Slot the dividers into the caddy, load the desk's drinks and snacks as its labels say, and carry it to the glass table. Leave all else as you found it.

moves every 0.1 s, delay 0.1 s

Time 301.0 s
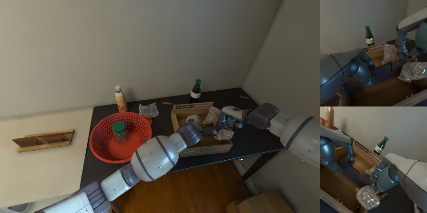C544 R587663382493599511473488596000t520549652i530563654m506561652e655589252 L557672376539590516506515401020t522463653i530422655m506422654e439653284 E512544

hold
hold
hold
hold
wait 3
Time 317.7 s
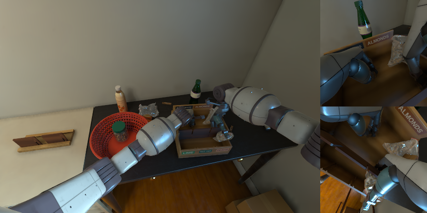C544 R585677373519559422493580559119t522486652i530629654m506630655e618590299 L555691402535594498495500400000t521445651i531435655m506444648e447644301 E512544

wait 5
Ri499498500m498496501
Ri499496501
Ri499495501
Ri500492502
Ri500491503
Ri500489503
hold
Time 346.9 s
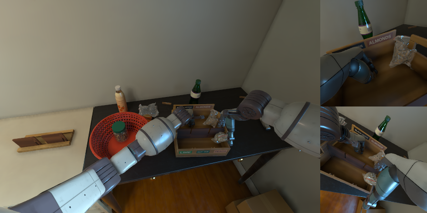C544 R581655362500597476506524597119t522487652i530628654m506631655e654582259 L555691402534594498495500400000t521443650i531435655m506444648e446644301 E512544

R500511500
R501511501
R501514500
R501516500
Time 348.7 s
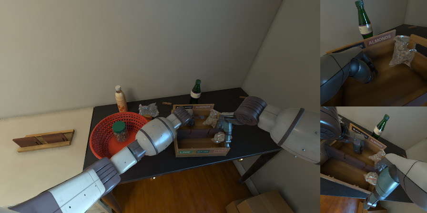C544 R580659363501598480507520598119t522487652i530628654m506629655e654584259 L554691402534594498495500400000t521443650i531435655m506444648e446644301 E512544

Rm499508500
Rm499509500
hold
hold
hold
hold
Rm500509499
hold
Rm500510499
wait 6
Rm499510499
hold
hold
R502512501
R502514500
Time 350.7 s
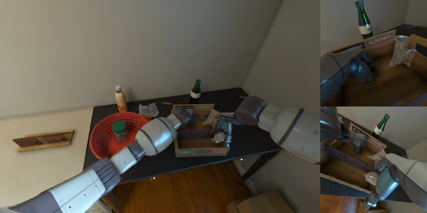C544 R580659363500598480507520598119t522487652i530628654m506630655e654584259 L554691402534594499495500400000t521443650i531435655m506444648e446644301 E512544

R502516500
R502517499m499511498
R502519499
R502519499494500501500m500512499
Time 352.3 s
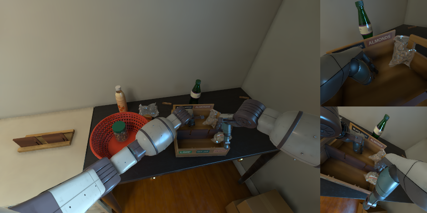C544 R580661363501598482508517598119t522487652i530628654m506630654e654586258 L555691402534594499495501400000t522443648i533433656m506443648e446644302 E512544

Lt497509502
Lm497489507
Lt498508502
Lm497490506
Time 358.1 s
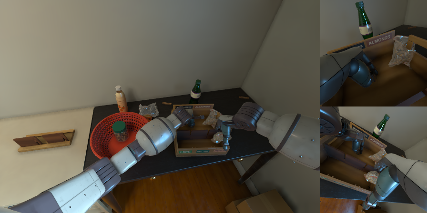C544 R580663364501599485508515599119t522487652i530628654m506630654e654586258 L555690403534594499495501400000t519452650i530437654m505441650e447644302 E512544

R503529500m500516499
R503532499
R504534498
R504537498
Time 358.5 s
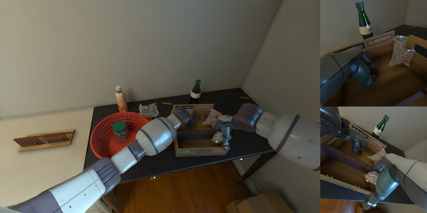C544 R580664365502599487508513599119t522487652i530628654m505629654e654587258 L555690403534594499495501400000t519452650i530437654m505440651e447644303 E512544

R504539498 Lt499499500
R502505505499500500500t500504501i500501500m500513501 L502505505
Ri500498500
Rt500503501m501503500
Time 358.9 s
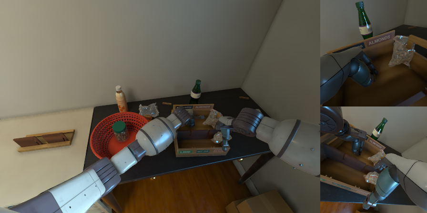C544 R580664363503600493508506599119t522489652i530628654m505641654e654588254 L554690401534594498495500400000t519452650i530437654m505442650e446644301 E512544

R501502504m500490501
Ri500498501m500487501
Rm500489500
L499507498500500500500m499495503
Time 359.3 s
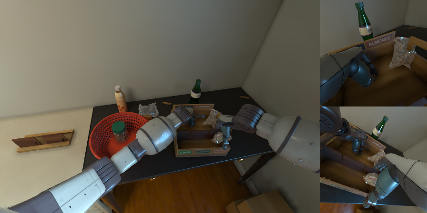C544 R580663364502599489508511599117t521490653i530627654m506630655e654587256 L555689402534594499495500400000t518451650i530437654m504438653e446643301 E512544

Rm500495499 L499508499t500491497i499506497m500499501
Ri500498500 Lt501478492i499515494m500503499
Rm500496500 Lt502475489i499517492m500504498
Lt501484493i499511495m500502499
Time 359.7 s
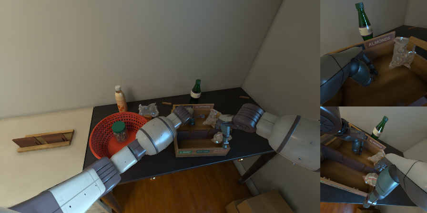C544 R580664364502599488508511599116t522490653i530626654m506627654e653587256 L555690402534594499495501400000t517446649i532441653m503439652e446643301 E512544

Rm500496501 Lt501493497i498504498m500499501
Rm500495501 Lt501501500i498498501m500497503
Lt500505501i499496501m500496503
Ri500498501 Li500497501
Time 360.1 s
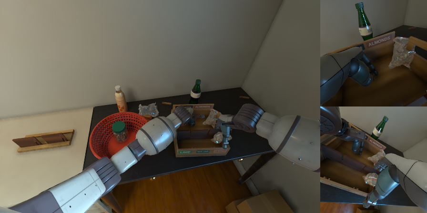C544 R580664364502599489508511599116t522490653i530626654m506627654e653587256 L555690402534594499495501400000t517448649i530440654m504438652e446643301 E512544

Rm500495501 Lm499495503
Lt500502500
Ri499497501m500494501
hold
Rm500494502 Lm499496503
Li500501500
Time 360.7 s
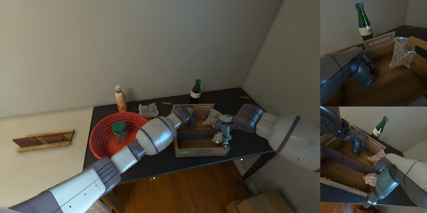C544 R580664365502599489508511599115t522490653i529625655m506627655e653587256 L555690402534594499495501400000t518451649i531437654m504439652e446643301 E512544

Lt500487496i499509496m499500501
Ri500498500m500494501 Lt502476491i499516493m500503499
Lt501484494i499510495m500501500
Rm500493501 Lt500494498i498503499m500499502
Lt500503500i498496501m499497502
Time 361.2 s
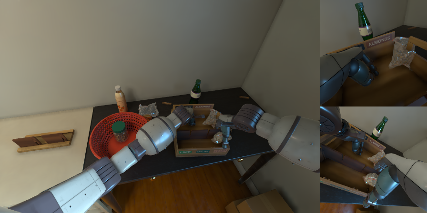C544 R580664365502599489508511599115t522490653i529625654m506626655e653587256 L555690402534594499495501400000t517446648i531441653m504438652e446643301 E512544

Lt500506501i500496501m499496503
Lt501505501i500497501
Ri501499501 Lm499495503
hold
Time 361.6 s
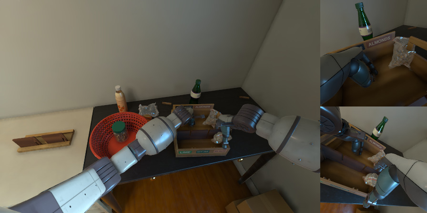C544 R580664364502599489508511599114t522490653i530625655m506625655e653587256 L555690402534594499495501400000t518451649i531437654m504439652e446643301 E512544

hold
Ri500499500m500495501 Lm499495504
Ri499501499 Li500501500
Lt499500500
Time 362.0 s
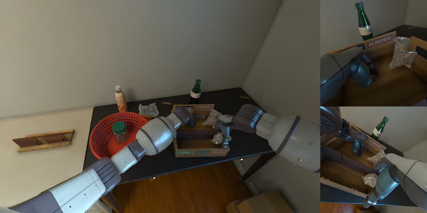C544 R580664364502599489507511599112t522490653i530622656m506623655e654587256 L555690402534594499495501400000t518451649i530437654m504440652e446644301 E512544

R500500499i500504498m500497500
R499493500i500505498m500498500
R497488501497504501500i500506497 Lm498493504
R495487503495509501500i500505498m500501500
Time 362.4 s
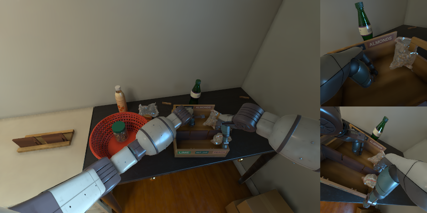C544 R579661364501599487509513599111t522490653i529622656m506622655e653587257 L555690402534594499495501400000t518452650i531438654m504440652e446644301 E512544

R493491505492514502500i500504499m500503500e491498519 Li499501499
R493496505491516502500m500504500
R493498505490517502500
R493499504490517502500
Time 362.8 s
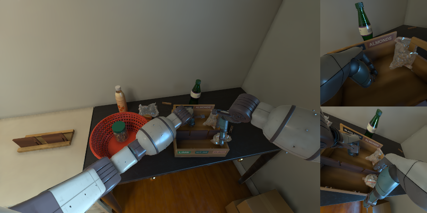C544 R576658365494597476530525592115t522490653i530626655m506625655e649587264 L555690402534594499495501400000t518452650i530438654m504440652e446644301 E512544

R496499504492513501500
R498501502
hold
hold
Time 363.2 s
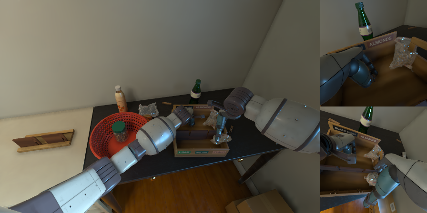C544 R575658366489595470540532586115t522490653i530626655m506626655e646588268 L555690402534594499495501400000t518452650i530438654m504440652e446643301 E512544

hold
R500501501500500500500
Lt499499500
hold
R500502500
Lm499495503
hold
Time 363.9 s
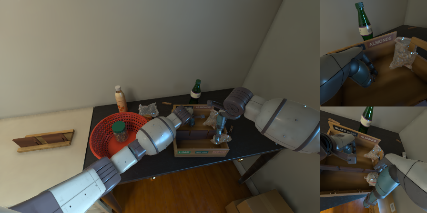C544 R575658366490595470540531586115t522490653i530626655m506626655e646588268 L555690402534594499495501400000t518451650i530438654m504440652e446643301 E512544

hold
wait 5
Lm499494504
hold
hold
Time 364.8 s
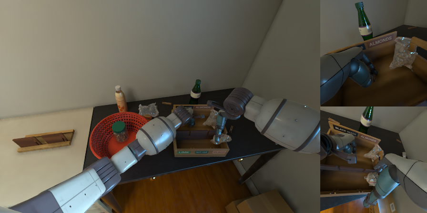C544 R575658366490595470540531586115t522490653i530626655m506626655e646588269 L555690402534594499495501400000t517452650i530438654m504440652e446644301 E512544

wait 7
Lt499500500
hold
Lm498494504
hold
hold
R500502499
R499505498
R500507498
R500508499
R500511499
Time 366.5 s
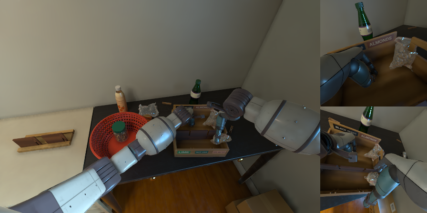C544 R575659365490595471540531587115t522490653i530626655m506625655e647589268 L555690402534594499495501400000t517452650i530438654m504440652e446643301 E512544

R500513499
R500515499
R501517498m499504501 Lt499499500
R501519497m499506501
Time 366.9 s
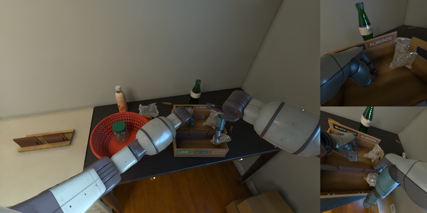C544 R575660366491596474540528587113t522490653i530626655m506621653e647590268 L555690403534594499495501400000t517452650i530438654m504440652e447644302 E512544

R501521497m499507501 Lm499495503
Rm500509502
Rm500510502
Rm500511502
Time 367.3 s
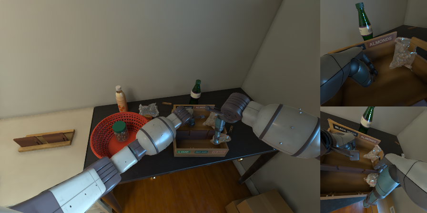C544 R575661367493597476540524588112t522490653i530626655m505620653e647590268 L555690403534594499495501400000t517451650i530438654m504438652e447644302 E512544

Rm500512502 Li500501500
Rm500513502 Lt499499500
Rm501514502
Rm501515502 Lm499497503
Rm501516502
Rm500517501 Lt499499500
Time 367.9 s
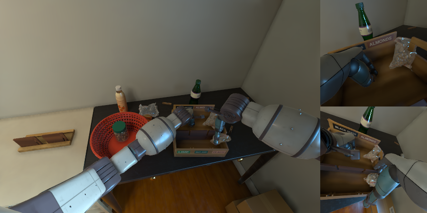C544 R575661366494597477540524588113t522490653i530626655m506621655e647590268 L555690403534594499495501400000t517451650i530438654m504439653e447644302 E512544

Rm500518501
Rm500519500
Rm500520500
Rm500520499 Lm500497502
R502519498m501521498
R502521498m501521498
R502523498m501522498
R502525498
R503526498m501523497e497504501
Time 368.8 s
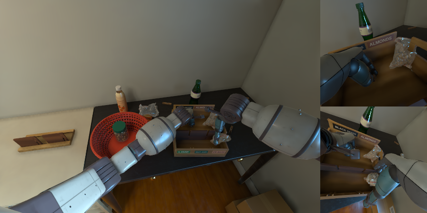C544 R575661366494597477541523588114t522490653i530626655m506623655e647591268 L555690403534594499495501400000t517451651i530438654m505438653e447644303 E512544

R503528498
R503529498m501524497
R503530498m501525497 Lt499499500
R503531498m501526496
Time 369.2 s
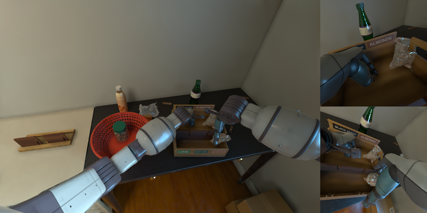C544 R575662367495598479541521589113t522490653i530626655m506622655e647591269 L555690403534594499495501400000t517451651i530438654m505438653e447644303 E512544

Lm500499502
Rm501527496
R503504505499500501500t500501500i500499500m502526497 L502505504m500499501
hold
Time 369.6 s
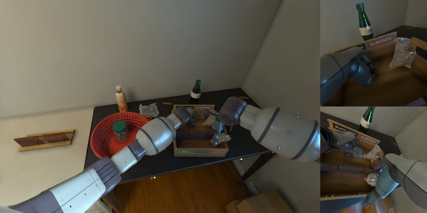C544 R575663367497598481542519589114t522490653i530626655m505623654e647591269 L555690403534594499495501400000t517451651i530437654m505438653e447644303 E512544

hold
Rm498505499
Rm497501500
Rm496497501 L500505499500500500500
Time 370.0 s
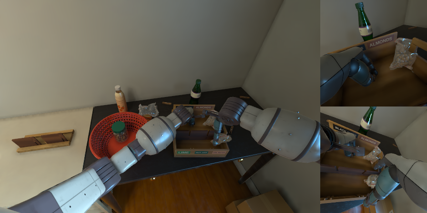C544 R574662366496598481540519589119t522491653i530625655m510646653e646591266 L555689402534594499495501400000t517451651i530438654m505438653e446643301 E512544

Rm496493502
R502505500m495490502
Rm495489501
Rm495489501
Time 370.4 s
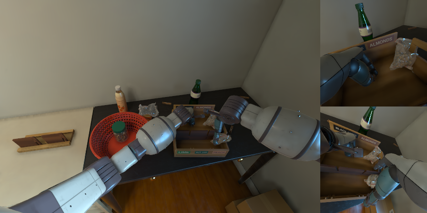C544 R574662366495598480540520589119t522491653i530625655m507637654e646590267 L555690403534594499495501400000t517451651i530438654m505438653e447643301 E512544

Rm496488500
Rm497490499
Rm498492499
L499505499
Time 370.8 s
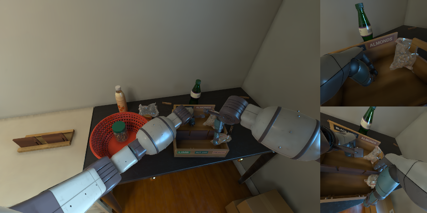C544 R574662366495598480540520589112t522491653i530625655m505623654e646591267 L555690403534594499495501400000t517451651i530438654m505438653e447643301 E512544

Rm499498500
hold
R501504499499501500500m500500501
Rm500501501
Rm500502501
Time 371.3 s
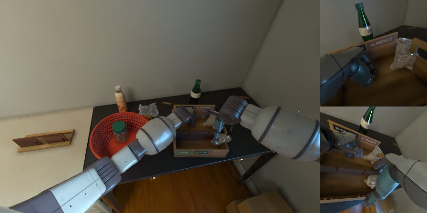C544 R574662366496598480541520589112t522491653i530625655m505622654e646591267 L555690403534594499495501400000t517451651i530438654m505438653e447643301 E512544

hold
Rm500502500
Rm500502500
Rm500502500
Rm499503500
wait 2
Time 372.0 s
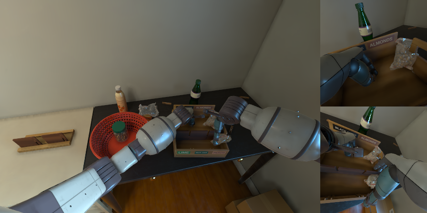C544 R574663366496598480541520589113t522491653i530625655m506625654e646591267 L555690403534594499495501400000t517451651i530438654m505438653e447643301 E512544

hold
hold
hold
hold
hold
hold
Rm499500500
hold
hold
hold
Rm499499500 Lm499498502
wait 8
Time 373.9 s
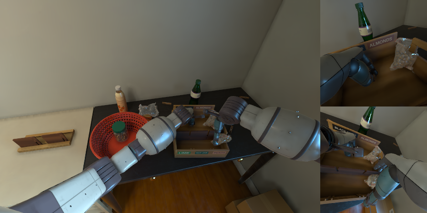C544 R574663366496598480541520589113t522491653i530625655m505624655e646591267 L555690403534594499495501400000t517452651i530438654m504440652e447643301 E512544

Lm499497502
Rm498499501 Lt499499499
hold
hold
hold
Rm499500500
hold
hold
hold
hold
hold
hold
Lm499496502
hold
Rm500500499
hold
hold
hold
hold
hold
hold
Rm499500501
hold
Rm498500501
hold
Rm498499500
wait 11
Rm499499500
Lm499496503
Lt500499499
hold
hold
hold
hold
hold
hold
Lt499498500
hold
hold
hold
hold
hold
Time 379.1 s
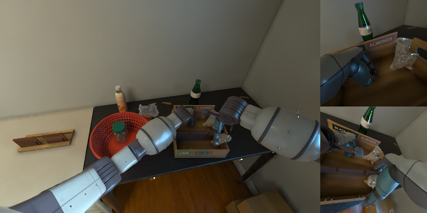C544 R574663366496598480541520589113t522491653i530625655m506625655e646591267 L555690402534594499495501400000t517452651i530438654m504440652e447643301 E512544

hold
hold
hold
hold
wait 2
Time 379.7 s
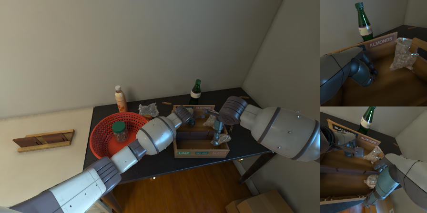C544 R574663366496598480541520589113t522491653i530625655m506625654e646591267 L555690402534594499495501400000t517452651i530438654m504440652e447643301 E512544

hold
Rm499500500
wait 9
Rm498500500
hold
hold
hold
hold
hold
Rm499499500
hold
hold
R500494500t500505500i500498500m500499500 L499490500t499501500i500498501m499493504
R499487500t500508500i500494500 L499476500t499517502i501483503m498479505
R498481501t500510500i500492499 L500464501t500538502i501463503m498461503
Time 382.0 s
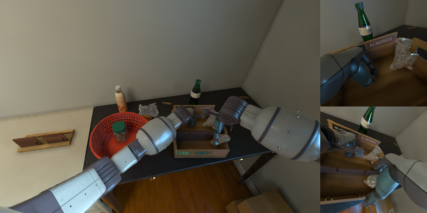C544 R574662366496598479541521589109t522494653i529623655m506625654e646590267 L554688402534594499495500400000t516453651i530436655m503434655e446643301 E512544

R498481500t499510500i500491499 L499460500t502543501i500460501m501457500
R497481499t499510500i500491500e502490503 L497456499t503530499i499474498m502471498e493490511
R498479500500501500500t500511500i500490500 L494449502i499482497m502484497e492487515
R499476501501502500500t500511500i500489500m500501500 L492445503t501504500i500490498m502486497e492486516
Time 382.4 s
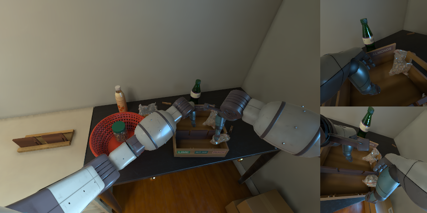C544 R573653366495598480541521589090t521507653i529611654m506624654e647586268 L554670402534594499495501400082t519496652i530395656m504392656e443640306 E512544

R500476500502503501500t500511500i500489500 L489449500499500500500t501501501m501495499e492489513
R502474499502504501500t500510500i500489500 L484448498500497498500m501499500e489492510
R503471499502504501500t500509500i500489500 L477449496501495497500t501499500
R502472499502504502500t500508500i500489500 L467457494502491496500
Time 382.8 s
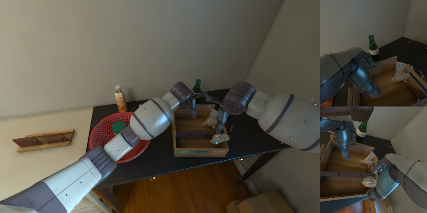C544 R574642366493598483545518587070t521520653i529597654m506625654e649583267 L548648402536593501498502400091t520498653i530387655m505385654e439637309 E512544

R501472500503505502500t500507500i501489500 L460462494503487494500m500501500
R500471503505507502500t500507500i501490500 L455469493503485492500t501500500
R499472505506509502500t500507500i500495500 L452473492504484492500
R498475508507511503500t500503500i499500500m500499500 L451476491504483492500e474511478
